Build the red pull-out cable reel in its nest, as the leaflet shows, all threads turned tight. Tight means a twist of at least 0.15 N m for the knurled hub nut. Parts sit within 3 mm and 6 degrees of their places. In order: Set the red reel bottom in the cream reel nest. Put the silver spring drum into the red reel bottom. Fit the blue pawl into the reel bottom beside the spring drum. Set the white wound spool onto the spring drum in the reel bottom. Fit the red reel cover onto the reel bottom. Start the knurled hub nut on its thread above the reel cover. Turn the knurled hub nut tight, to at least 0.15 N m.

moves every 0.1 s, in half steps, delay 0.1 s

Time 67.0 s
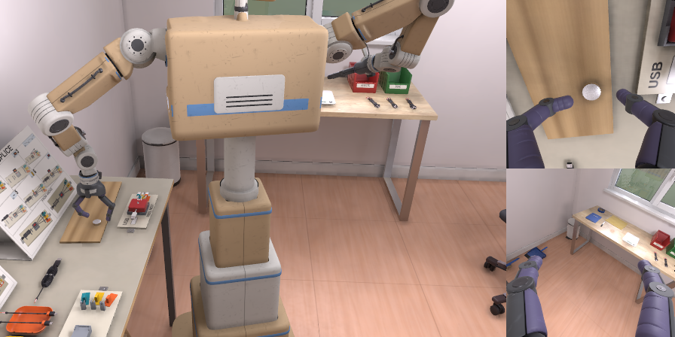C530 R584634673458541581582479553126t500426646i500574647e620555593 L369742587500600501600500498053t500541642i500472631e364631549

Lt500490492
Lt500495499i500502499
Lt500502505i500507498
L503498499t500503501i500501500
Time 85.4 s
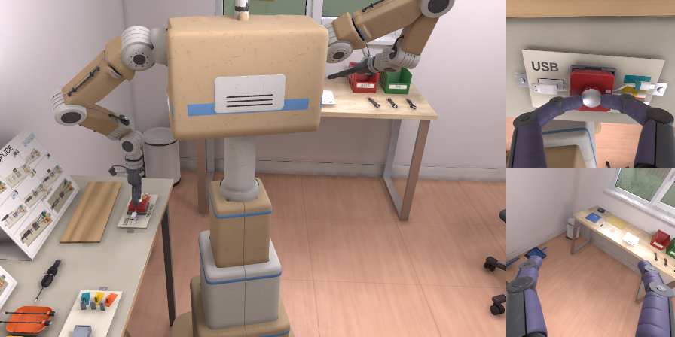C530 R584634673458541581582480553126t500426646i500574647e620555593 L400740609500600499501501600021t500520630i500483630e364637580

L498498499500616500500
L498498499500614500500
L498496499501616498500t500495498i500507497
L499496502499614497500
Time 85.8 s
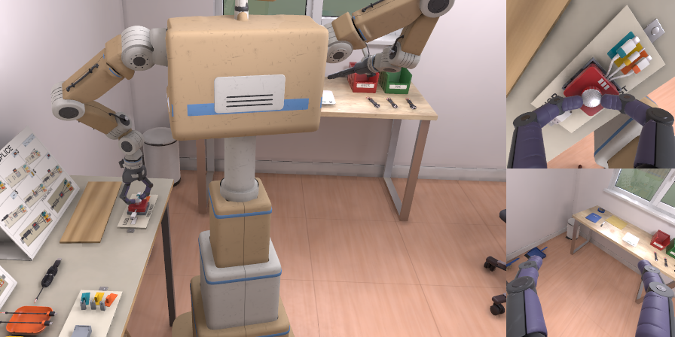C530 R584634673458541581582479553126t500426646i500574647e620555593 L400740609499600499574501567021t500520630i500483630e363635584

L500498500500596500500t500494498i500508497
L500498500500574500500i500510496
L498498499500542500500t500493497i500510495
Lt500492496i500512494
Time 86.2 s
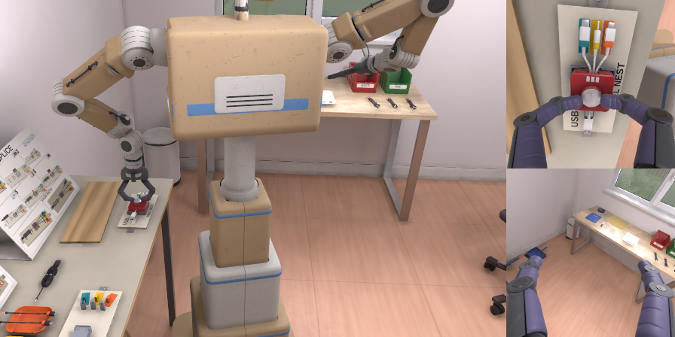C530 R584634673458541581582479553126t500426646i500574647e620555593 L400740609499600499600501504020t500520630i500483631e362633587

hold
Lt500491495i500513493
Lt500492496i500512494
Lt500497499i500505498
Lt500501500i500499500
L501498498500482500500t500503500i500497500
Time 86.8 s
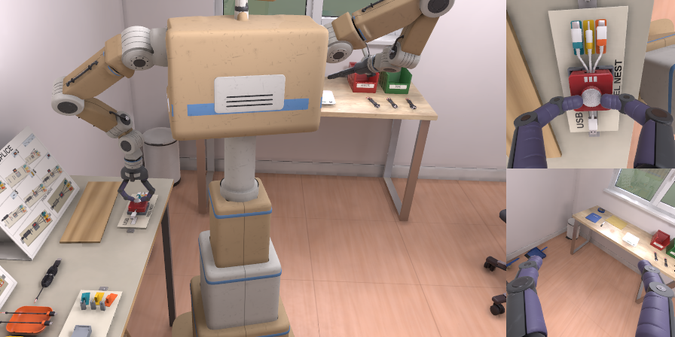C530 R584634673458541581582479553126t500426646i500574647e620555593 L399739610499600499600500497020t500520630i500483631e362633588

L501498498500460500500t500505500i500495500
L501500496500432500500i500493500
L499500497500408500500i500495500
L500498496500394500500
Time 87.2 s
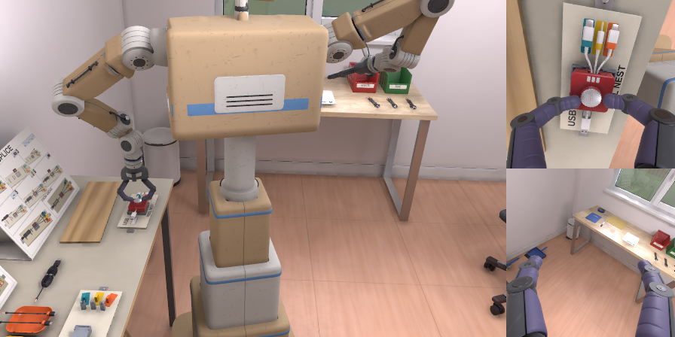C530 R584634673458541581582479553126t500426646i500574647e620555593 L400740610500600499597500524029t500524630i500479631e363634586

L500498496502388501500
L501498496501388503500
L501498498499390502500
L501498498500390500500
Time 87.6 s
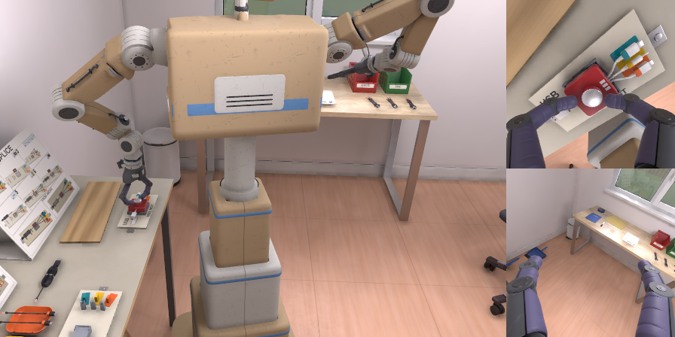C530 R584634673458541581582479553126t500426646i500574647e620555593 L400740609500600499553501585032t500525630i500476631e363636582

L501500498502390501500
L501500498502390501500
L501498498500392500500
L500498500500390500500
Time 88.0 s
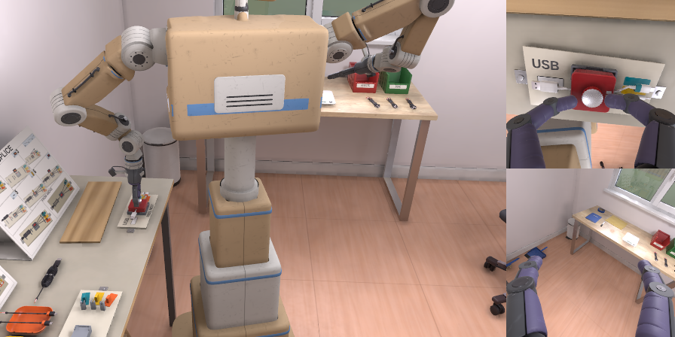C530 R584634673458541581582479553126t500426646i500574647e620555593 L400740609500600500476500597033t500525630i500476631e365638579

L500498500499388502500
L503500499499390502500
L503500499502392501500
L500498500502390501500
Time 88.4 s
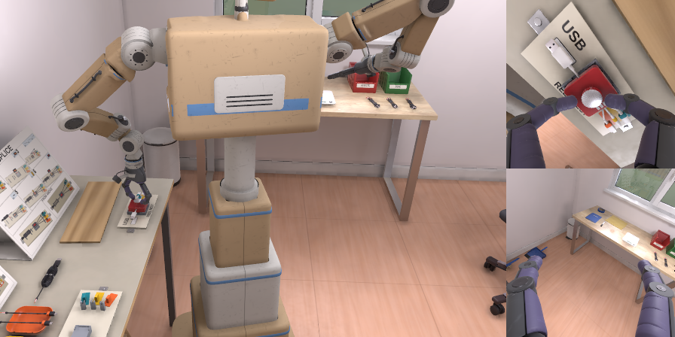C530 R584634673458541581582479553126t500426646i500574647e620555593 L400740609500600499414500551033t500525630i500476631e367641575

L500498500500390500500
L498498499500390500500
L498498499499390502500
L500498500501390503500
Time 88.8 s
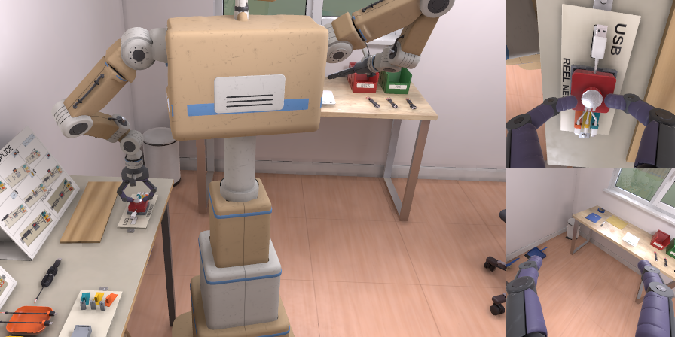C530 R584634673458541581582479553126t500426646i500574647e620555593 L400740610500600499403500476033t500525630i500476631e369643571

L500500500502390501500
L500500500502392501500
L496498499500388500500
L498498499500390500500
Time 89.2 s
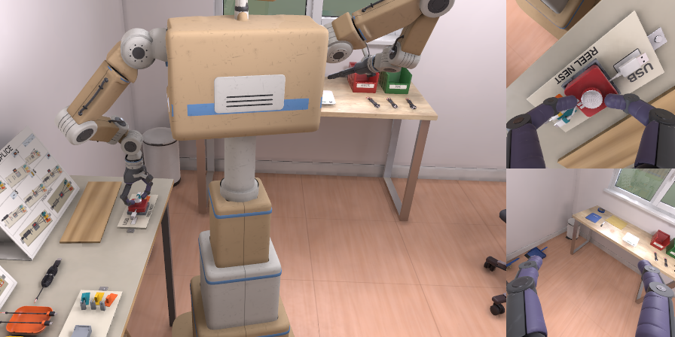C530 R584634673458541581582479553126t500426646i500574647e620555593 L400740610500600500449499414033t500525630i500476631e374647566

L498498499502390501500
L499500497501390503500
L499498497499392502500
L499498497500390500500
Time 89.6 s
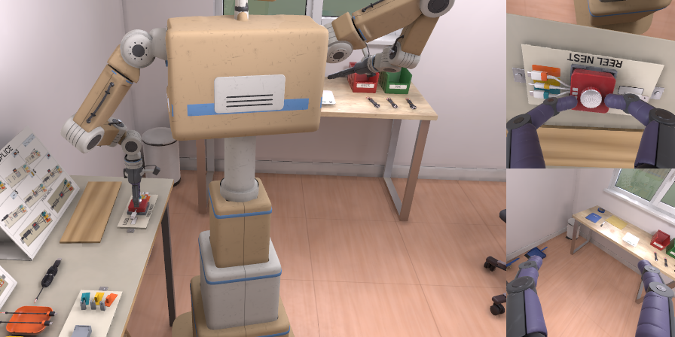C530 R584634673458541581582479553126t500426646i500574647e620555593 L400740610500600500526500403033t500525630i500476631e380651561

L498498499502388501500
L498500499501390503500e545520479
L499500497499392502500
L499498497500392500500
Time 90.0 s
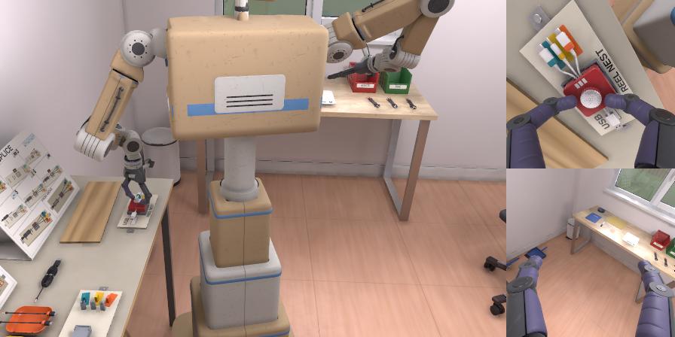C530 R584634673458540581582479553126t500426646i500574647e620555593 L400740610500600499587500451033t500525630i500476631e389655557

L501498498502390501500
L500498500501410503500e577520483
L499498497499430502500e580516488
L499498497499460502500
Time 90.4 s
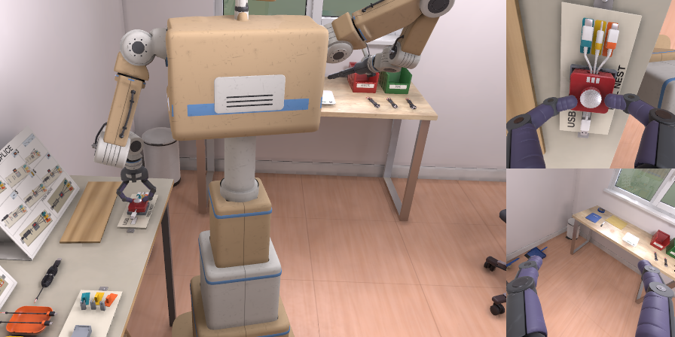C530 R584634673458540581582479553126t500426646i500574647e620555593 L400740609500600500597500523033t500525630i500476631e403660553

hold
hold
hold
hold
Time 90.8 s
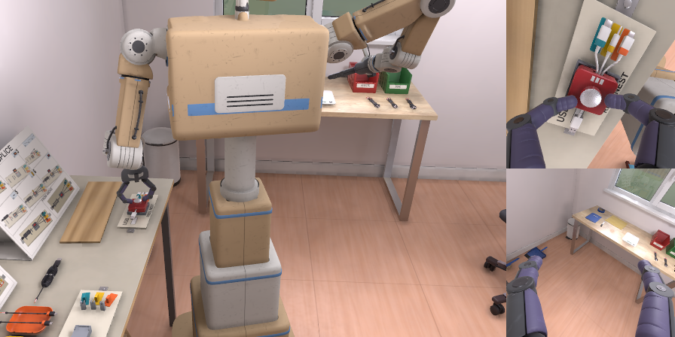C530 R584634673458540581582480553126t500426646i500574647e620555593 L400740609500600499592501540033t500525630i500476631e409661553

hold
Lt500493500i500505500
hold
L498500499i500505500
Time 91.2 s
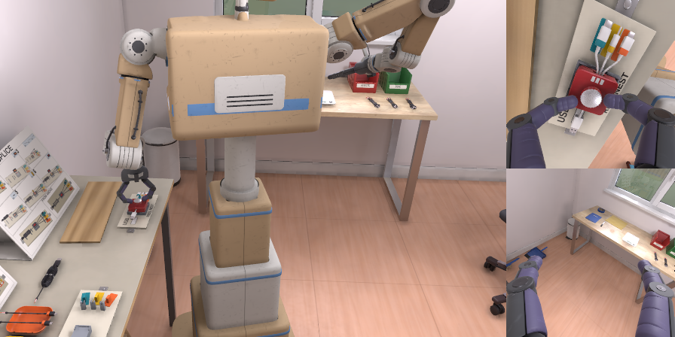C530 R584634673458540581582480553126t500426646i500574647e620555593 L400740609499600499592501539027t500522630i500478631e409661552

Lt500502500i500505500
L498498499500508500500t500503499i500501499
L498498499501528498500t500499498i500505497
L498500499501554498500
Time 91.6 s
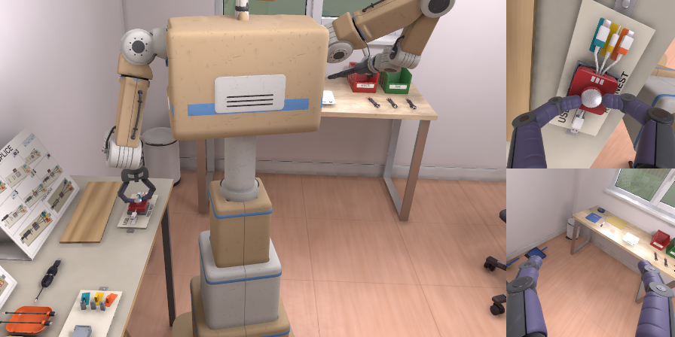C530 R584634673458540581582480553126t500426646i500574647e620555593 L400740609499600499594501535024t500522630i500481631e409661552

L500500500500580500500t500496499i500505498
L499498502500600500500
L500498500499608497500
L500500500499608497500i500505499
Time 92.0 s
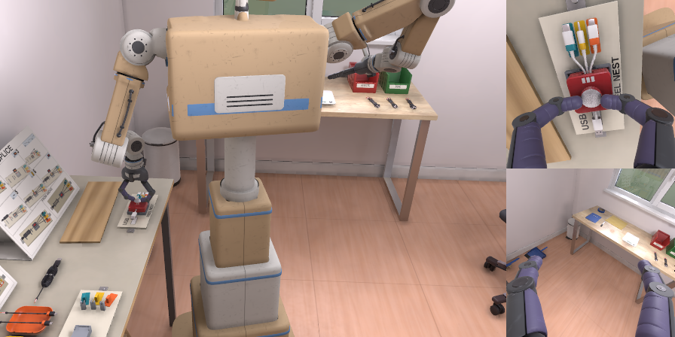C530 R584634673458540581582479553126t500426646i500574647e620555593 L400740610499600500597501476021t500520629i500483630e399658553

L500500500499610497500
L500500500501610498500
L500500500501610498500
L501500498498610499500
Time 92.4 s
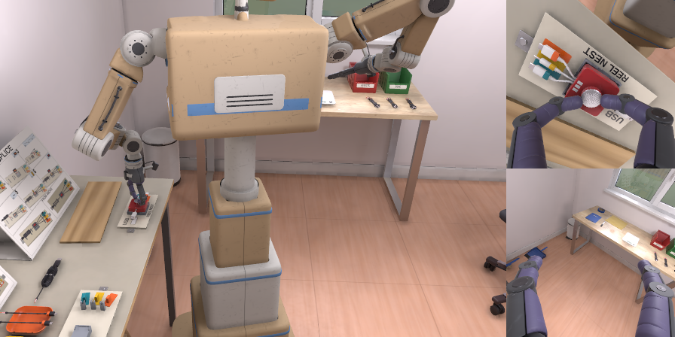C530 R584634673458540581582479553126t500426646i500574647e620555593 L400740610500600500551500414020t500520629i500483630e387654557

L501500498498610499500
L501500498498608499500
L501500498501610498500
L501502498501608498500
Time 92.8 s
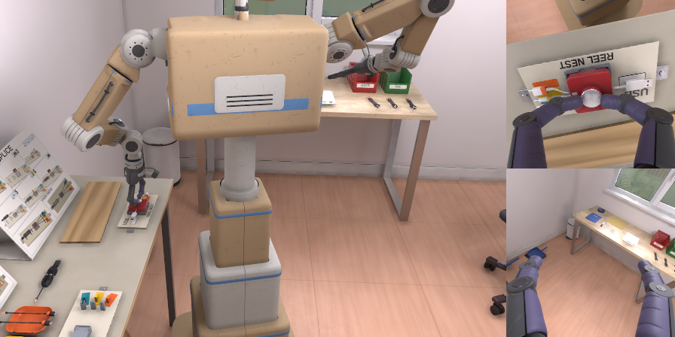C530 R584634673458540581582480553126t500426646i500574647e620555593 L400740610499600499475499403020t500520630i500483630e378650563

L501500498499610497500
L501500498498610499500
L501500496500610500500
L500502496500610500500
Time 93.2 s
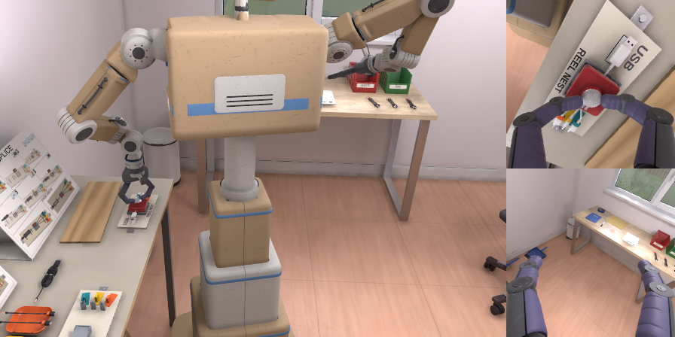C530 R584634673458540581582480553126t500426646i500574647e620555593 L400740610500600499414499450020t500520630i500483630e372646568

L500502496501608498500
L499500497501610498500
L499500497500610500500
L499500497500608500500
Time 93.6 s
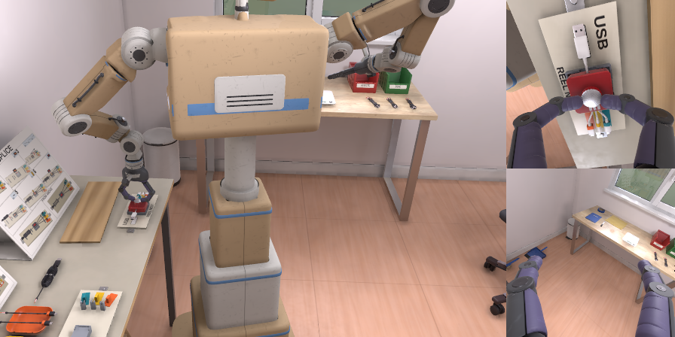C530 R584634673458540581582480553126t500426646i500574647e620555593 L400740609500600500404500527020t500520629i500483630e368642572

L497500497500608500500
L497498497500608500500
L497498497500608500500
L498500499500608500500
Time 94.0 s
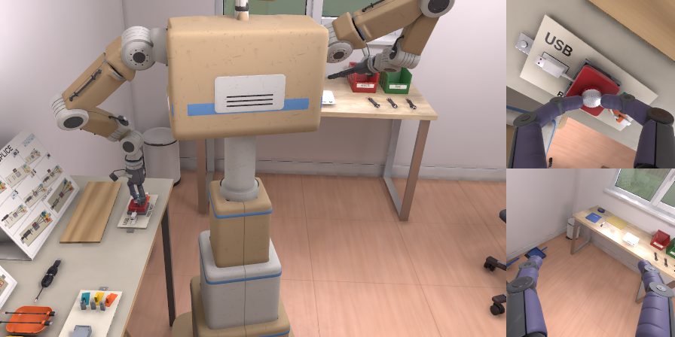C530 R584634673458541581582480553126t500426646i500574647e620555593 L400740609499600500450500587020t500520630i500483630e366640576

L498498499498610499500t500495498i500506498
L498498499499610497500
L498498499501612498500t500494498i500508497
L498498499501610498500
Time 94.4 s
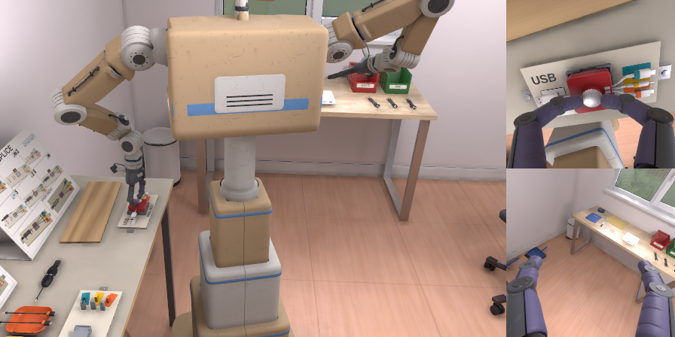C530 R584634673458541581582479553126t500426646i500574647e620555593 L400740609500600499527501596020t500520630i500483630e364637580

L498498499500610500500t500493497i500510495
L500498500500610500500
L500498500500612500500t500492496i500512494
L500496500501602498500
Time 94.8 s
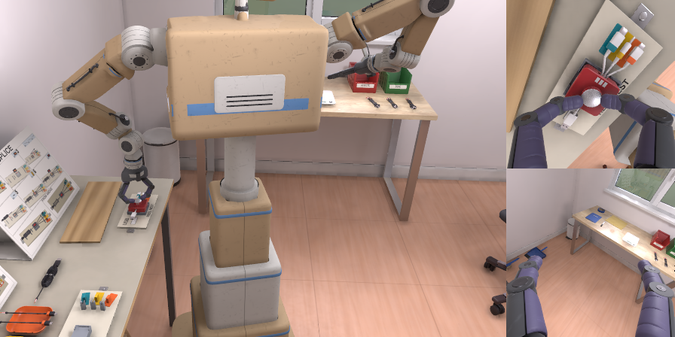C530 R584634673458541581582479553126t500426646i500574647e620555593 L400740609499600499587501549020t500520630i500483631e363635584

L498496499501580498500t500491495i500514493
L499498497500556500500
L501498498500528500500t500490495i500515492
L501498498500508500500
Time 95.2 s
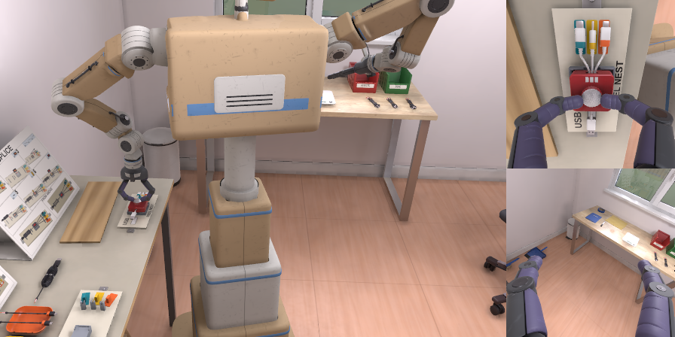C530 R584634673458541581582479553126t500426646i500574647e620555593 L399740609499600500600501499020t500520630i500483631e362633586

Lt500489494i500517491
hold
Lt500493496i500511494
Lt500499499i500502499
L501498498500490500500t500502500i500498500
L501498498500470500500t500504500i500496500
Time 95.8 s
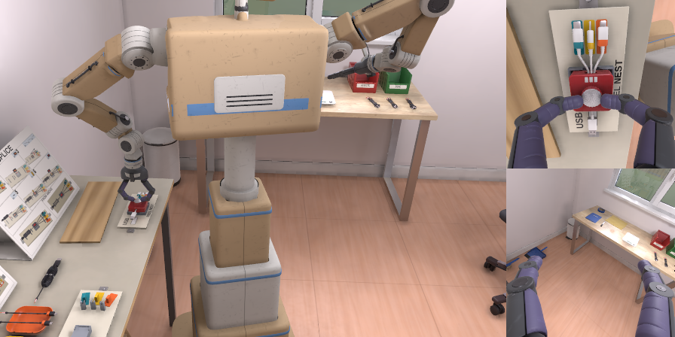C530 R584634673458541581582479553126t500426646i500574647e620555593 L399740609500600500600500498020t500520630i500483631e363633587

L499500497500446500500t500507500i500492500
L499500497500416500500t500504500
L499498497500398500500t500501500
L500498496502388501500
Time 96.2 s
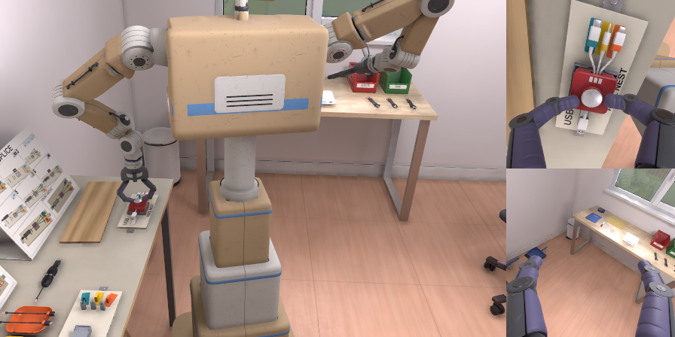C530 R584634673458541581582480553126t500426646i500574647e620555593 L400740609500600499594500534031t500526630i500477631e363634585

L500498496501388503500
L501498498499388502500
L503500499500388500500
L501500496500386500500
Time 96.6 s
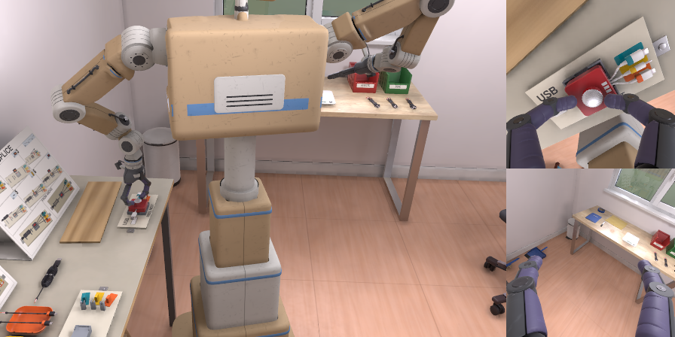C530 R584634673458541581582479553126t500426646i500574647e620555593 L400740609499600499541501591032t500525630i500476631e364637581

L501498498502386501500
L501498498502388501500
L501498498500390500500
L501500498500388500500
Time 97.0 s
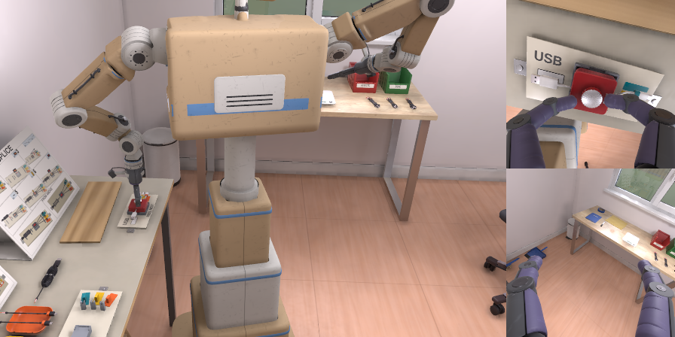C530 R584634673458541581582479553126t500426646i500574647e620555593 L400740609500600500462500593032t500525630i500476631e365639577

L502500501499388502500
L500498500499388502500
L500498500502386501500
L500498500502386501500
